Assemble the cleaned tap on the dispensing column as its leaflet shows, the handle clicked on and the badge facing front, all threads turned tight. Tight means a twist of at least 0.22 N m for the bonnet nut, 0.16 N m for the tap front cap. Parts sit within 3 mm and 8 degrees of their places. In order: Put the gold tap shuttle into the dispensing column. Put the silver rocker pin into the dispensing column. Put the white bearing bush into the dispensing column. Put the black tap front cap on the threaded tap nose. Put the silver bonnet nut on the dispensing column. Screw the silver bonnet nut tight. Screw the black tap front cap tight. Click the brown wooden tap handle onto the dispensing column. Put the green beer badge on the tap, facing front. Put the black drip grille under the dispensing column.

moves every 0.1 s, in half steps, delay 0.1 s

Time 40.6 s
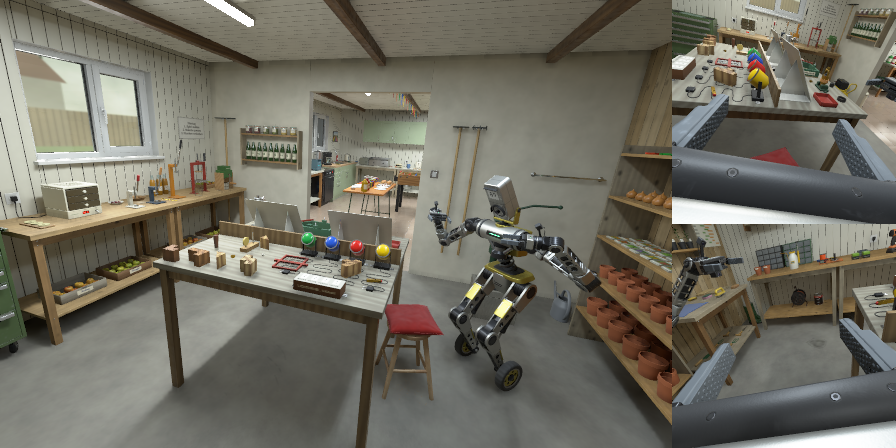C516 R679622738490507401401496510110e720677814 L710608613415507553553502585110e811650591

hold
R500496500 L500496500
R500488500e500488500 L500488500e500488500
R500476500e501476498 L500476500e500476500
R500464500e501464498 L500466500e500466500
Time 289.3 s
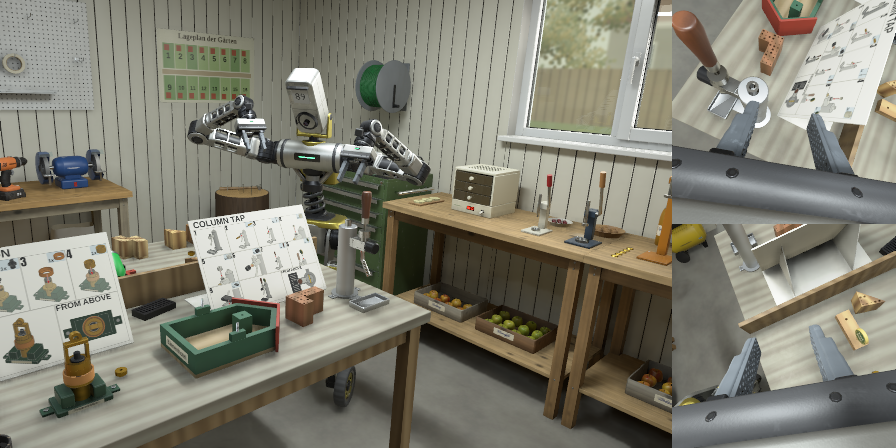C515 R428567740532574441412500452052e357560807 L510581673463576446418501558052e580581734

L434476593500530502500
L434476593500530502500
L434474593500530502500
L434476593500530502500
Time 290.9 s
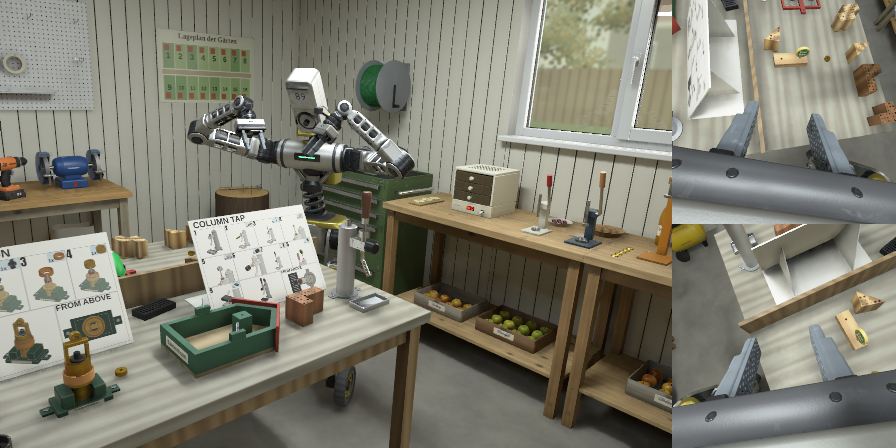C515 R427568739533575442413500451044e356561807 L475567724438574474461500592052e563573723

R418538474516480497500
R412542472516480497500
R412544470516478497500
R416552470512480499500
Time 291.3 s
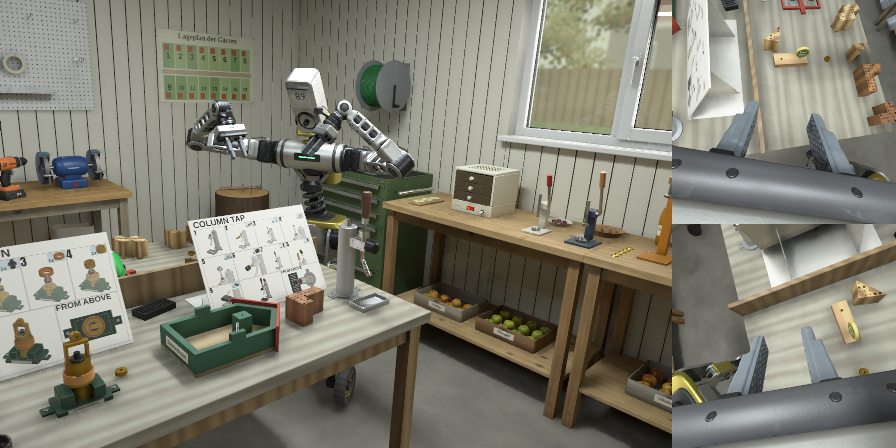C515 R410576734542579455420508440036e354568811 L475567723438574474461500592052e563573723

R422560467508484499500
R429570465504488500500
R439580464498494500500e498524500
R451588463492498501500e497526508
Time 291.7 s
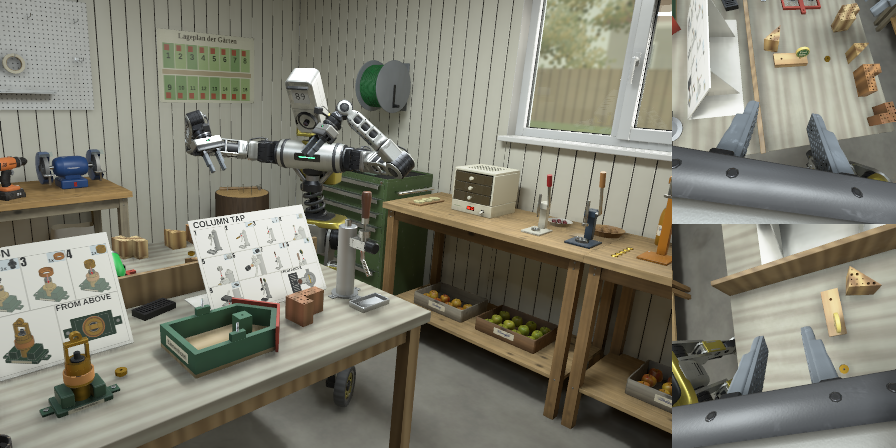C515 R393589727548581467429514431036e353574809 L475567723438574474461500592052e563573723

R459592465486502501500
R467596464484506501500
R473596464482508503500
R481598463484508503500
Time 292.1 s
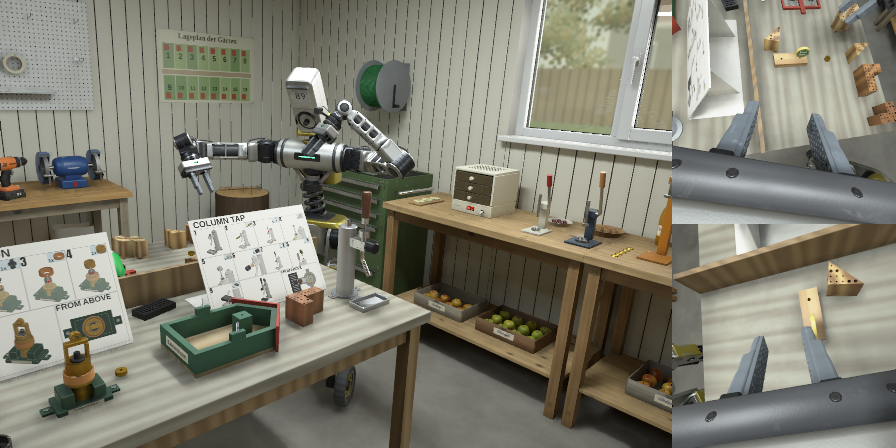C515 R384609719548578460428508431036e353581811 L475567723438574474461500592052e563573723

R492600466488506501500
R500590472492504501500
R507572480494502500500
R507544487
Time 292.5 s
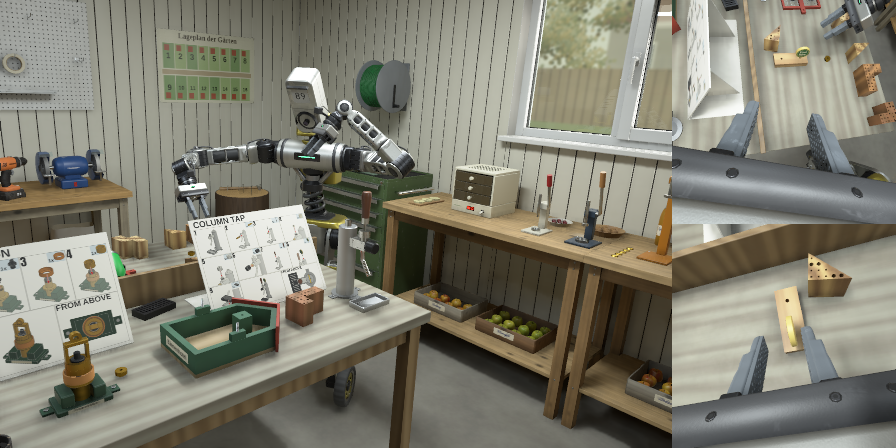C515 R381630712545575451426501433036e353589811 L475567723438574474461500592052e563573723

R504518494
hold
R500500500
hold
R504512498
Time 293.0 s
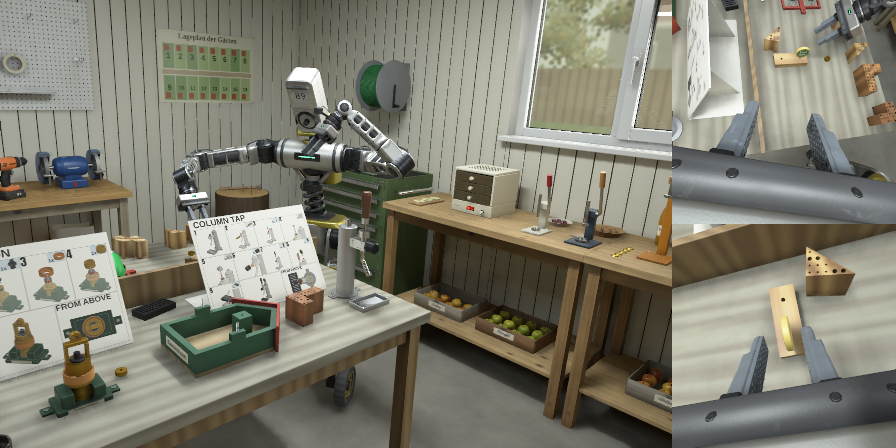C515 R382636710545574450425500433036e354592809 L475567723438574474461500592052e563573723

R509532491
R515550485
R519558481e510518475
R517554483
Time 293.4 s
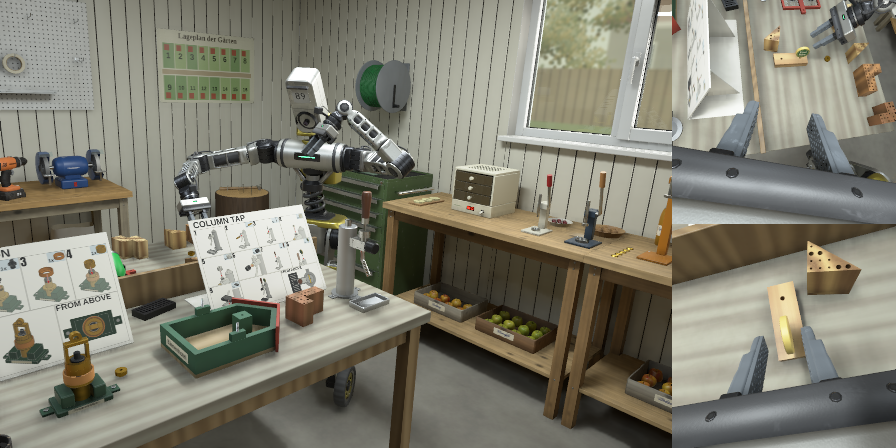C515 R384642708545574450425500433036e355594807 L475567723438574474461500592052e563573723

R513540487
R509530491
R507526491
R507526491
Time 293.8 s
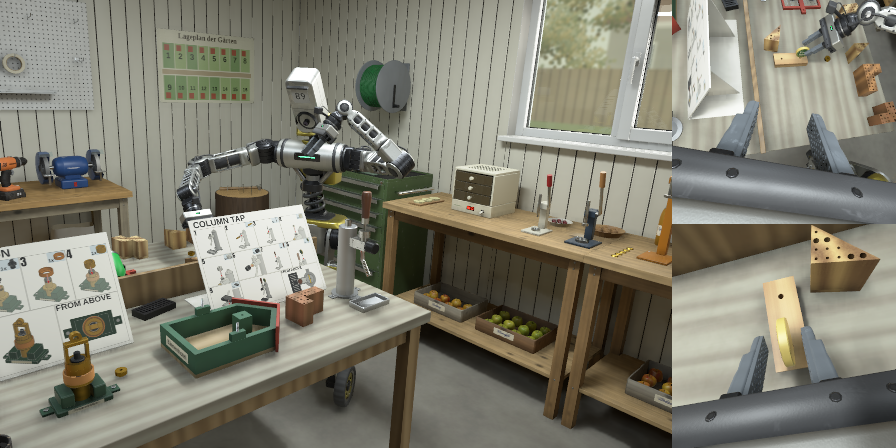C515 R387652705545574450425500433036e357598803 L475567723438574474461500592052e563573723

R507526491
R506520494
R504510498
hold
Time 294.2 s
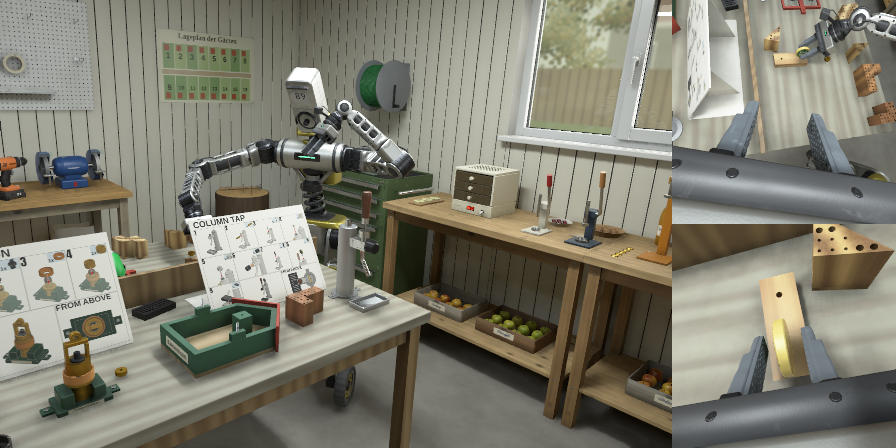C515 R389657703545574450425500433036e359600801 L475567723438574474461500592052e563573723

hold
R498500500500500500464
hold
hold
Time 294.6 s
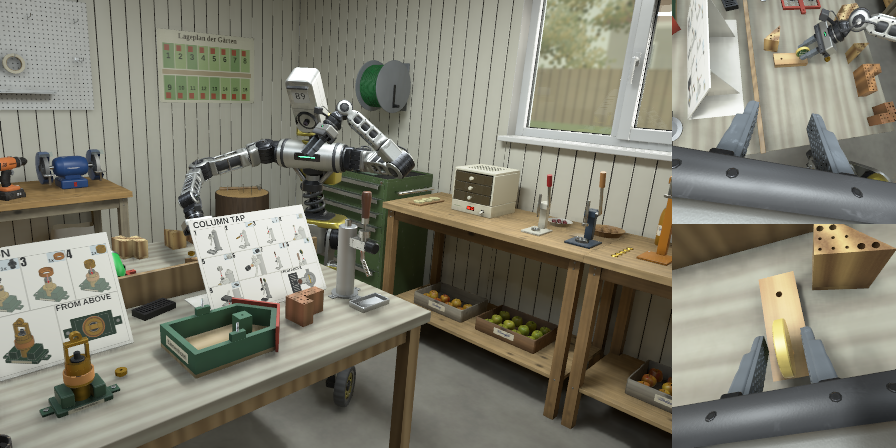C515 R389658703545574450425500433022e359600801 L475567723438574474461500592052e563573723

hold
R500496500
R500474500
R500450500
R500436500
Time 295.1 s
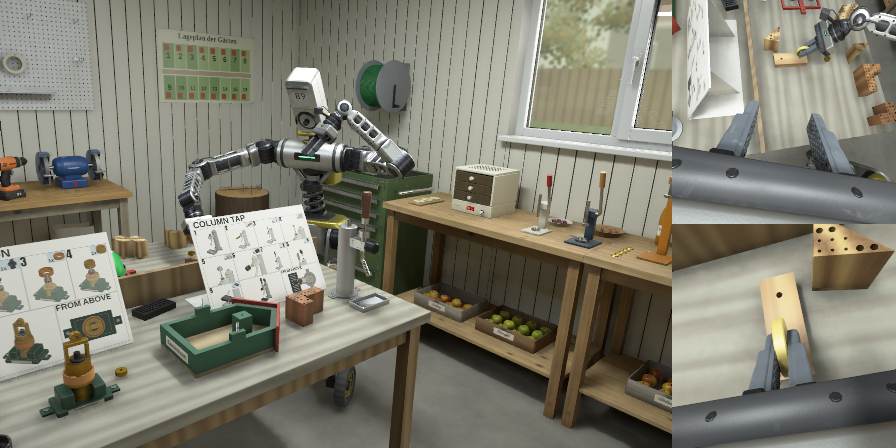C515 R389656703545574450425500433009e358599801 L475568723438574474461500592052e563573723

R500432500
R500422500
R502412500
R502402502
